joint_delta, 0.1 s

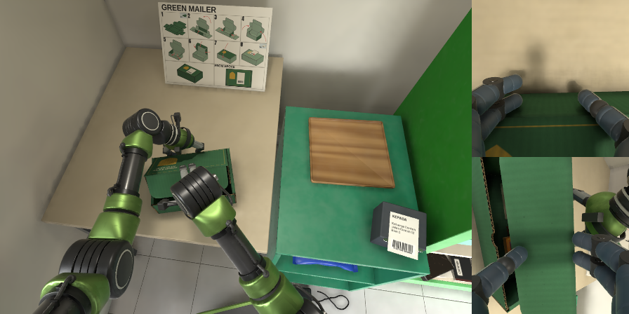R joints -28 3 119 2 -111 25, 529 -15 177, 75 13 -65, 66 -3 75, 48, tips 0 -34 145, 12 31 146, -12 31 146. L joints -15 36 56 39 -79 85, 697 -3 72, 24 -3 -97, -20 -98 -2, 60, tips 0 39 146, 12 -38 146, -12 -38 146. Torso joints 596. Base. Camera 193 -94 859, 49 -7 -87, -21 -98 -4

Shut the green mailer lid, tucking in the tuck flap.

R514502490505506489499t500501500i500500500m500500500 L503501494500507501501t500501500i500500500m500500500 B500500500
